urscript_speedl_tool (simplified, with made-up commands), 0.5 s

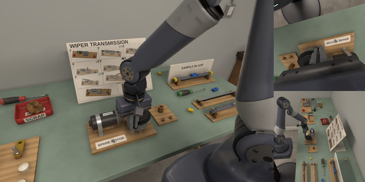R 2 413 390, -1 100 0, -90 -1 -44, 7. Base. Camera 1359, 2 56 83, 100 -4 0

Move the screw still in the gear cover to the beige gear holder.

speedl(in_tool([-0.004, -0.009, 0.000, 0.01, 0.01, -1.96]), a=5)
rq_move(254)
set_base([0.000, 0.000, 0.000])
